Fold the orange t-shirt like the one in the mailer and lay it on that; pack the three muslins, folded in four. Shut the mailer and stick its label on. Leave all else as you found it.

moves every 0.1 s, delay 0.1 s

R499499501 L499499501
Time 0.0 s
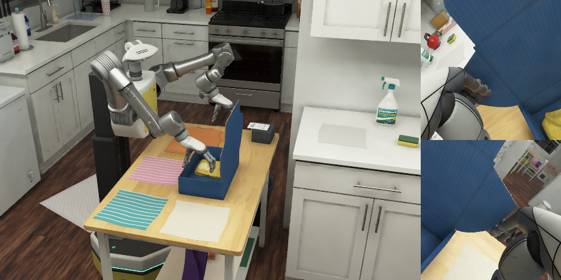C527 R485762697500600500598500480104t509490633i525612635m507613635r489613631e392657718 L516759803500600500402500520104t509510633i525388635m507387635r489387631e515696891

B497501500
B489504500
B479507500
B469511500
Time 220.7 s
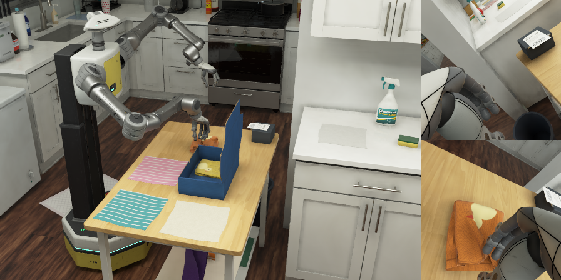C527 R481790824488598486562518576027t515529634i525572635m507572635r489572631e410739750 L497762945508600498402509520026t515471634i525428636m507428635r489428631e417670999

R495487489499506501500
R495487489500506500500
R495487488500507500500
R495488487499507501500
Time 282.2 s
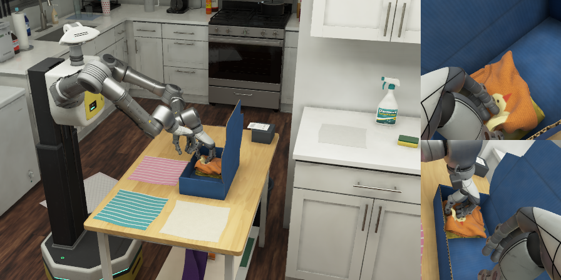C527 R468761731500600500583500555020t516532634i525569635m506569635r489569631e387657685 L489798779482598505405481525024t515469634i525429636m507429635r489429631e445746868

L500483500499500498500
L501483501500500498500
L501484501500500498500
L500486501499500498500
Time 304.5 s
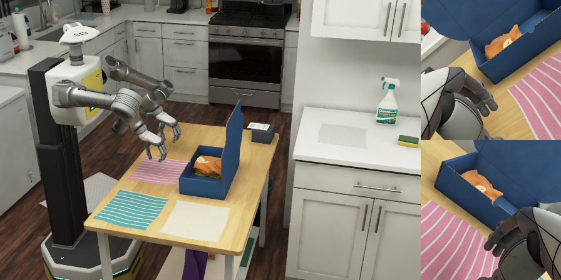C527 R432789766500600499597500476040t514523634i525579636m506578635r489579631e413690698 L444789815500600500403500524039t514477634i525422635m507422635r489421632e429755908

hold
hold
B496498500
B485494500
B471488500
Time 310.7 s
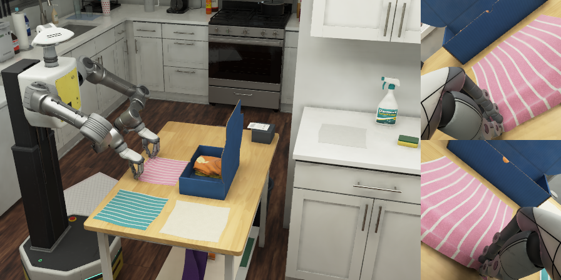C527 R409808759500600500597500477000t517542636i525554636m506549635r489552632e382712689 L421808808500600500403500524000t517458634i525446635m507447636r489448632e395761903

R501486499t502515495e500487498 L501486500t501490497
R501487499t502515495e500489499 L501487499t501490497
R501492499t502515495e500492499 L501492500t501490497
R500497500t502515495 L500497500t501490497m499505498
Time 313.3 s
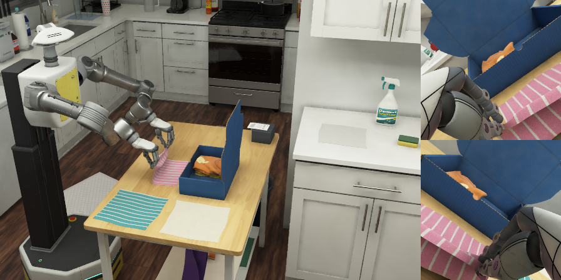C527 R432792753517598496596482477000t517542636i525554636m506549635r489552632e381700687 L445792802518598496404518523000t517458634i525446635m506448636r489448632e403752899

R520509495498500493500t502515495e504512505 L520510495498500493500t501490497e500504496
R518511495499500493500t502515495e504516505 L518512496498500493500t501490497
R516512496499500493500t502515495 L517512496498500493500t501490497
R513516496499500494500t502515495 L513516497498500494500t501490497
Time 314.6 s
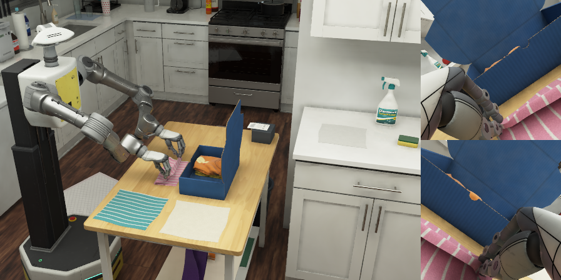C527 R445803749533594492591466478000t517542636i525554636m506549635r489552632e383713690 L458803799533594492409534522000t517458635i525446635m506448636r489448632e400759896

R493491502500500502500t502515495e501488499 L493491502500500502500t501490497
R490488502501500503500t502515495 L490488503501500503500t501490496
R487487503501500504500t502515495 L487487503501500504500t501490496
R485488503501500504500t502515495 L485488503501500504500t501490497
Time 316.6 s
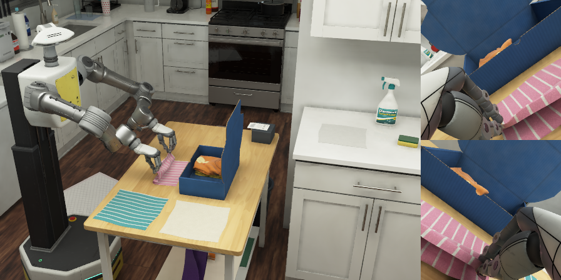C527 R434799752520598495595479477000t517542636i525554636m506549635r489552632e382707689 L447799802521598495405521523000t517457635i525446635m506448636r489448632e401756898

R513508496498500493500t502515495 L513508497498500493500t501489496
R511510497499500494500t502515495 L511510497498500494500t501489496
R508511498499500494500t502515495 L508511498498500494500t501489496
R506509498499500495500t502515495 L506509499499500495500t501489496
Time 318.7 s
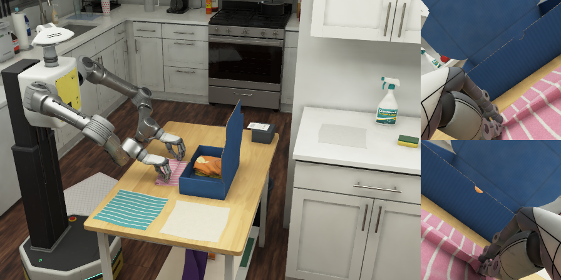C527 R446808749533594492591466478000t517542636i525554636m506549635r489552632e383717692 L458808799533594492409534522000t517457634i525446635m506447636r489448632e399761895

R506499498t499495499i500511501m501519504r500514501 L507499498t499507500i500489501m501489499r500487500
R508498498t498490499i500515501m500519502r500516500 L508499498t498512500i500488499m500485499r500484500
R508499498t498489500i500513500m500512500 L507498498i500487500m500487500
R507499498t499493500i500508499r500506499 L507498498r500494500
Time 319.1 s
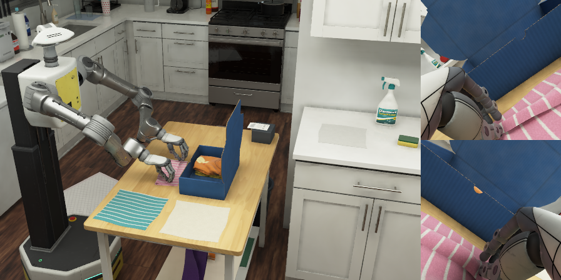C527 R449808749533594492591466477015t516535634i525565637m507567636r489566632e383716692 L461808798533594492408534522014t516465634i525436635m507434635r489434632e400760894

R507499498t500498500i500503499 L508499498m500498500
R507498498e503498504 L508499498
R508498498 L507498498
R508498498 L507498498
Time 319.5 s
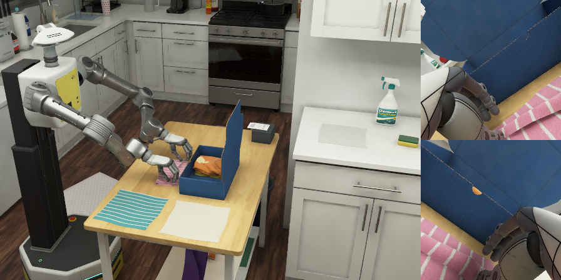C527 R453808747533594492591466478022t515531634i525570635m507569636r489570631e384716693 L465808797533594492408534522022t515468634i525430635m507430635r489430632e401760892

R507499498 L507498498
R507499498 L508498498e505496495
R506499498 L507499498e505496496
R503498500
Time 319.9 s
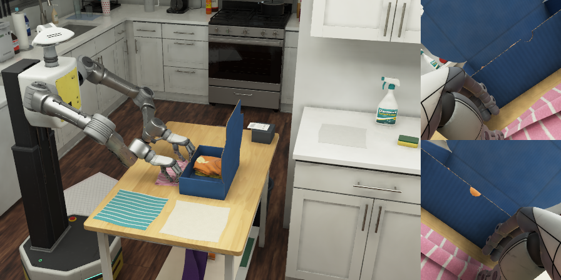C527 R456808746533594492591466478022t515531634i525570635m507569636r489570631e384716693 L468808796533594492409534522022t515468634i525430635m507430635r489430632e403758891

hold
hold
R499499500
hold
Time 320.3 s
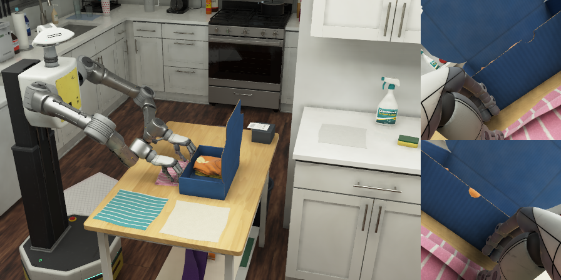C527 R456808747533594492591466478022t515531634i525570635m507569636r489570631e384716693 L469808796533594492409534522022t515468634i525430635m507430635r489430632e403758891

hold
R499493500500500501500 L499493501
R498486500501500502500 L498486501500500502500
R497481501501500503500e500482497 L497481500501500503500
R497481500501500503500e502481500 L497481500501500503500
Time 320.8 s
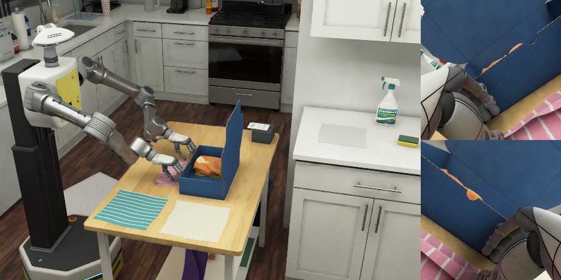C527 R456804747531595493592468477022t515531634i525570635m507569636r489570631e384711692 L469804796531595492408532522022t515468634i525430635m507430635r489430632e404756891

R498481501500500503500 L498481501501500503500
R498482501500500503500 L498482501501500503500
R498487500 L498487500
R499494500500500501500
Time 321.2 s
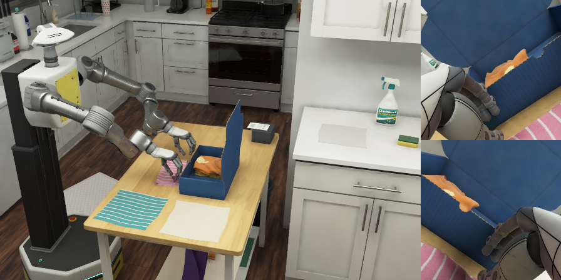C527 R455797747527596493593472477022t515531634i525570635m507569636r489570631e384705691 L468797797527596493407528523022t515468634i525430635m507430635r489430632e406752892

R499499500
hold
Lt500501500m500499500r500499500
R497496498500499501500 L498497501500502501500t499504500i500496500m500495500r500495500
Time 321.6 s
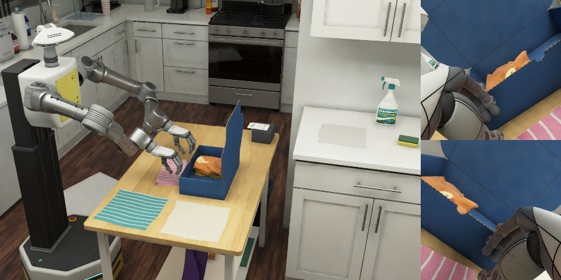C527 R455797747527596493593472477022t515531634i525570635m507569636r489570631e384704691 L468797797527596493407528523022t515468634i525430635m507430635r489430632e406752892

R495493496501497501500 L496494502501505502500t499508500i500492500m500492500r500492500
R493489493501496502500 L494490502501509502500t499508500m500493500r500493500e505484510
R491487490500494503500 L493488503502512503500t499505500
R490485489500493503500 L492487503502514504500i500498500
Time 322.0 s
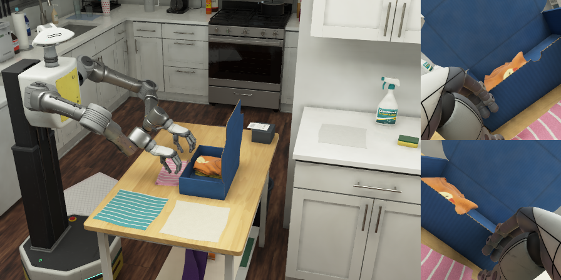C527 R453794745525597495595475481022t515531634i525570635m507569636r489570631e380700687 L466794797524597492409525532038t514476634i525422635m507422635r489422632e408746896

R490484489500492503500e487480486 L491487503502515504500i500499500
R489484488501492504500 L492487503502515504500
R488484488501493504500 L493488504502515504500
R488486487501493504500 L493490503502515505500
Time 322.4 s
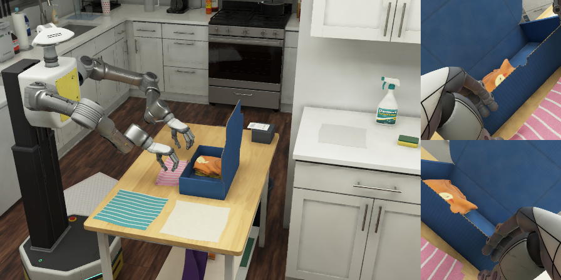C527 R449787740520598498598480492022t515531634i525570635m507569636r489570631e374692680 L463789798517598492416519552040t514478634i525421635m507422635r489421632e409737902

R489486488500492504500 L493492502502515505500
R489488487500492504500 L494494502502515504500
R488489488500492504500 L495496502502515504500
R488490488500493503500 L495497502502515503500
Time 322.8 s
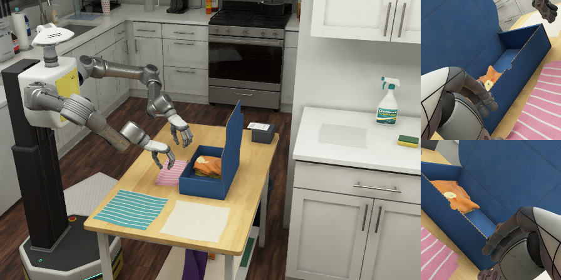C527 R444782735515599500599485504022t515531634i525570635m507569636r489570631e366685674 L460787799509599492429512570040t514478634i525421635m507422635r489421632e411727905

R488491488500493502500e487487493 L495498502502516501500
R488491488500493502500e487486494 L495498501502516501500
R488491489500493503500e487489493 L496499501502515501500e507475496
R488491489499493503500e485493491 L495499501501515501500
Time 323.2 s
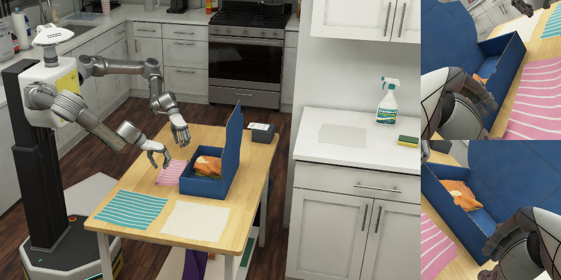C527 R439779730512599501598488514022t515531634i525570635m507569636r489570631e360680670 L458787800505600494447508584040t514478634i525421635m507422635r489421632e413718906

R487492489499493502500e484496490 L495499500501516501500
R487492489500493502500e485496492 L495500501502516501500
R488492488500494503500 L496500501502516500500
R487493488499493503500 L496500501502516500500
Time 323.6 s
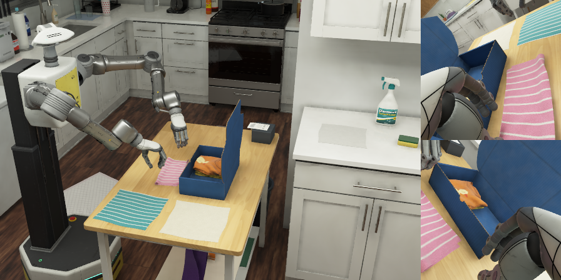C527 R434776725508600501597492524022t515531634i525570635m507569636r489570631e352677666 L456787800503600495468506595040t514478634i525421635m507422635r489421632e415707903

R487493489499493502500e486495494 L496500500502515501500
R487493489500493502500e484496493 L497500500502515501500
R487495489500493502500e487496495 L496501499502516501500
R487495490499493502500e489494497 L496502499502516501500
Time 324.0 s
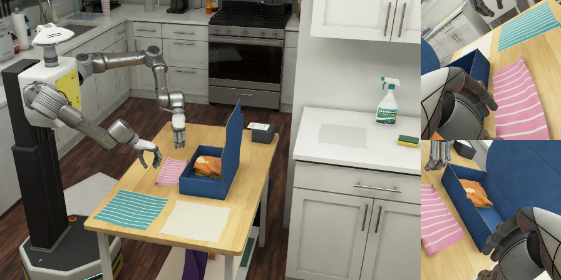C527 R429773720505600501594495534022t515531634i525570635m507569636r489570631e345674664 L456788800502600497490503599040t514478634i525421635m507422635r489421632e418701897

R487496490499494503500e491494498 L496502499502516501500
R488496490499494503500e493491500 L497504500502515501500
R488497491499494502500 L498503500501514500500
R490498493499495502500 L498503499501511500500
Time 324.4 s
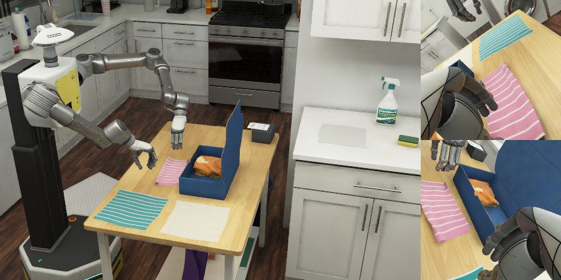C527 R424772715502600500590498543022t515531634i525570635m507569636r489570631e340671662 L455789799500600499513501599040t514478634i525421635m507422635r489421632e419706894

R492498495500496501500 L498502499501509501500
R495498497500498501500
L499500501500502500500
hold
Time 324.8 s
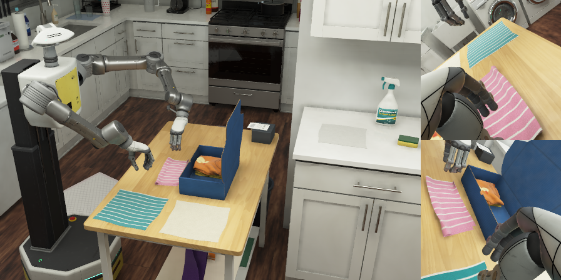C527 R421771713500600500588500547022t515531634i525570635m507569636r489570631e339668663 L454790799500600499524501597040t514478634i525421635m507422635r489421632e420708892

hold
hold
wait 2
L499499502
hold
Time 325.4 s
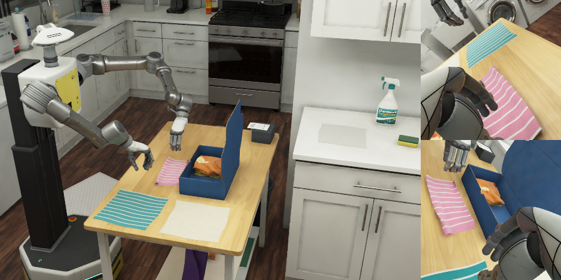C527 R421771713500600500588500547022t515531634i525570635m507569636r489570631e339668663 L454790799500600500524501597040t514478634i525421635m507422635r489421632e419708892

hold
hold
L499504500
L499510499501499500500
L500516498
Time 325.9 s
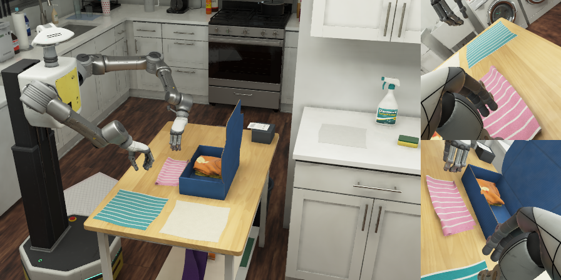C527 R421771713500600500588500547022t515531634i525570635m507569636r489570631e339668663 L454792799500600500524500597040t514478634i525421635m507422635r489421632e420709892

L500520498e501512492
L500523498e501514491
L499524498499499499500e502516490
L499524500
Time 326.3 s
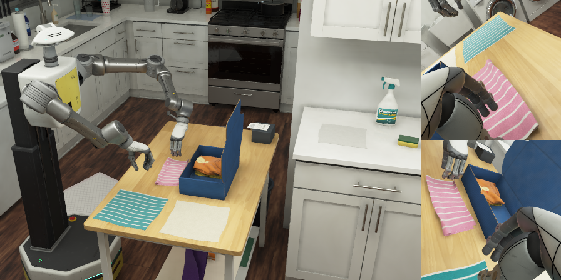C527 R421771713500600500588500547022t515531634i525570635m507569636r489570631e339668663 L455801798499600500523500597040t514478634i525421635m507422635r489421632e420715888

L499522500
L500517501
L499513501
L499506500
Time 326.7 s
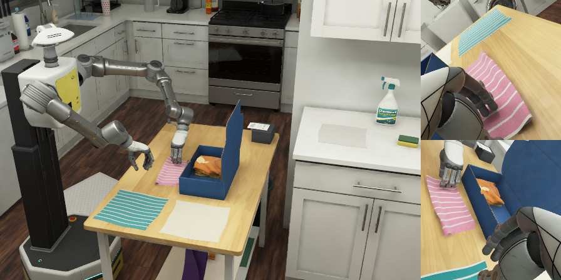C527 R421771713500600500588500547022t515531634i525570635m507569636r489570631e339668663 L455810798500600500522500597040t514478634i525421635m507422635r489421632e420720887

hold
hold
L499500500t501496500i500503500m500503500r500504500
L498500499t501494500i500504500m500505500r500506500
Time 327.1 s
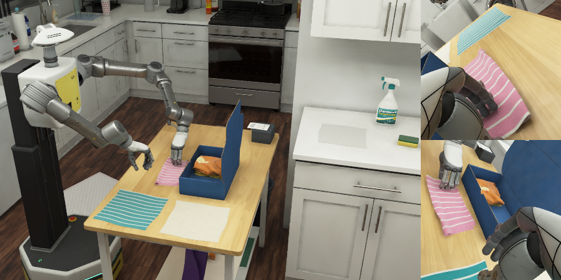C527 R421771713500600500588500547022t515531634i525570635m507569636r489570631e339668663 L455810797500600500522500597038t514477634i525422635m507423635r489422632e420721887

L498501498i500504500r500506500
L498501497t501496500i500504500m500505500r500506500
L498501498t501496500i500504500m500505500r500506500
L498501498t501496500i500504500m500504500r500506500
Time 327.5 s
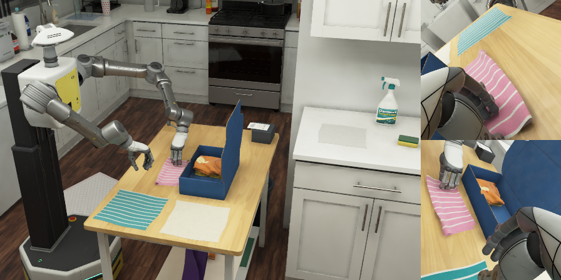C527 R421771713500600500588500547022t515531634i525570635m507569636r489570631e339668663 L454810796500600500522500597027t515472634i525428635m507429635r489431632e420721886

L498501498t501495500i500504500m500505500r500506500
L498501497t501495500i500504500m500505500r500506500
L498501497t501494500i500504500m500505500r500506499
L498501497t501493499i500504500m500505500r500506499
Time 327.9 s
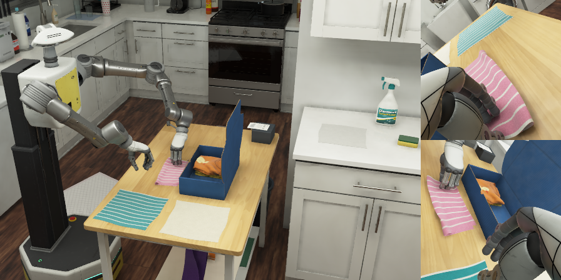C527 R421771713500600500588500547022t515531634i525570635m507569636r489570631e339668663 L454810795500600500522500597019t515469635i525433635m507435635r489439632e420721885

L497502497t501492499i500504500m500505500r500506500
L497502497t501493499i500504500m500505500
Lt501493500i500504500m500505500r500505500
Lt501493500i500504500m500505500r500505500
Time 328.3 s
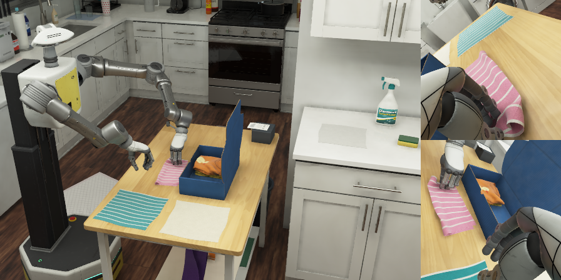C527 R421771713500600500588500547022t515531634i525570635m507569636r489570631e339668663 L454810794500600500522500598008t516464635i525438635m507442635r489446632e421721884

Lt501493499i500504500m500505500
Lt502491499i500505500m500505500
Lt502491499i500505500m500505500
Lt502491499i500506500
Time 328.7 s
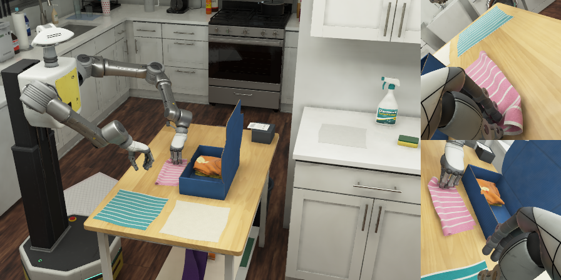C527 R421771713500600500588500547022t515531634i525570635m507569636r489570631e339668663 L454810794500600500522500598001t516462636i525443636m507447636r489449632e421721884

Lt501495498i500506499
Lt502490498i499503499
Lt502485496i498505498m499504498
Lt503481495i498506498m499505498
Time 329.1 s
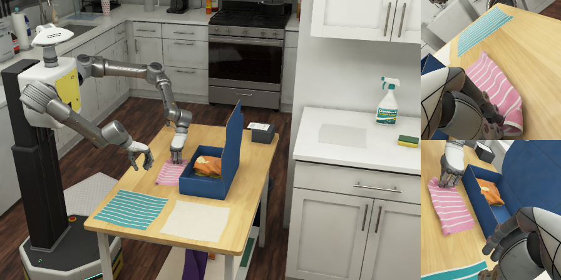C527 R421771713500600500588500547022t515531634i525570635m507569636r489570631e339668663 L454810793500600500522500598000t516462636i525445636m507447636r489449632e421721884

Lt502482494
Lt502482494
Lt502482494
L499502500t502481495i499505498
L498498499t502481495
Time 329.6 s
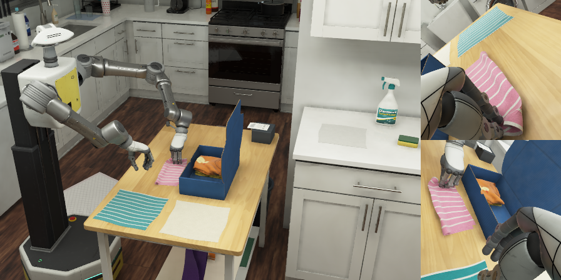C527 R421771713500600500588500547022t515531634i525570635m507569636r489570631e339668663 L454810793500600500522500598000t516461636i525446636m506448636r489449632e421721884

L498494497t502481495
L498490496t502482495m500505497e503493494
L498487496t502483494i498507497e502492496
L497487496t502484494e502493496
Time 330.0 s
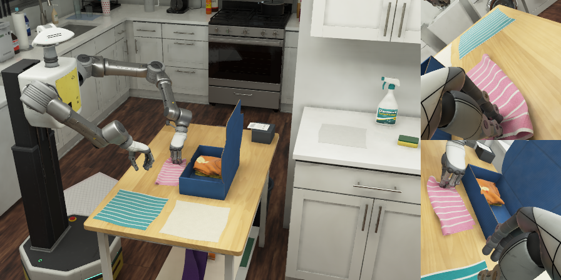C527 R421771713500600500588500547022t515531634i525570635m507569636r489570631e339668663 L453807791500600500522500597000t517459636i525445636m507447637r489449632e421718883

L497488497t502484495e502495496
L499492498t502484495e501498497
L499497500t502483495
Lt502484495
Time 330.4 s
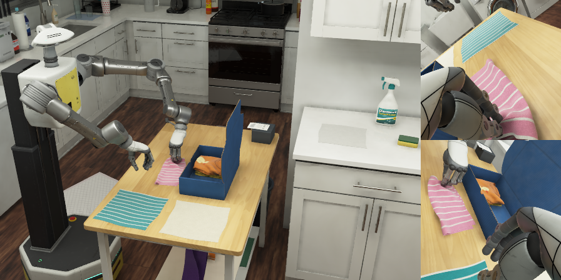C527 R421771713500600500588500547022t515531634i525570635m507569636r489570631e339668663 L453804790500600500522500597000t517459636i525445636m507447636r489449632e422716883

Lt502484495
Lt502484495
L499500502t502484495
L500504505t502484495
L501508508t502484495
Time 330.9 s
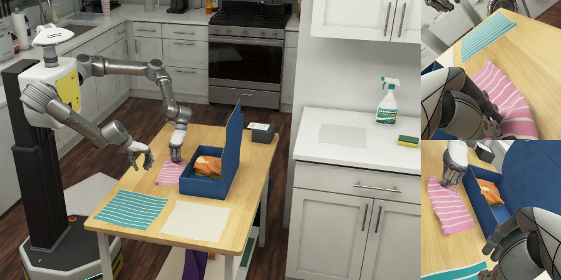C527 R421771713500600500588500547022t515531634i525570635m507569636r489570631e339668663 L453805791500600500522500597000t517459636i525445636m507447636r489449632e421716883

L502510510t502484495
L501509510t502484495
L500505506t502484495
Lt502484495
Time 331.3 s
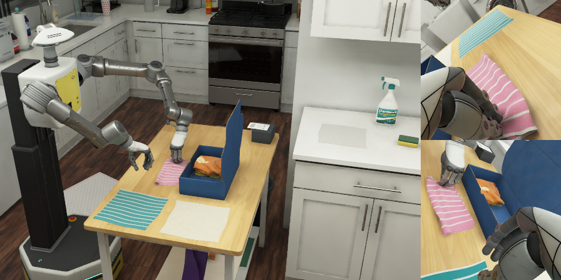C527 R421771713500600500588500547022t515531634i525570635m507569636r489570631e339668663 L454809794500600500522500597000t517459636i525445636m507447636r489449632e421719885

Lt502484495
Lt502484495
L499499501t502484495
Lt502484495i499507498
L499499503t501492497i500500499m500498499r500493501
L500499505t499506499i501485502m500483501r500486501
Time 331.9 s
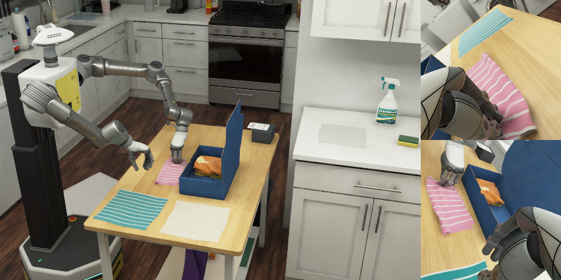C527 R421771713500600500588500547022t515531634i525570635m507569636r489570631e339668663 L454809794500600500522500597000t517459636i525444636m507446636r489447632e420719885

L501499507t497516499i500479501m500480501r500473502
L501498508t497519499i500479500m500486499r500481500
L500497505t498512499i499487498m500490498r500490498
L499496502i500495498r500497498
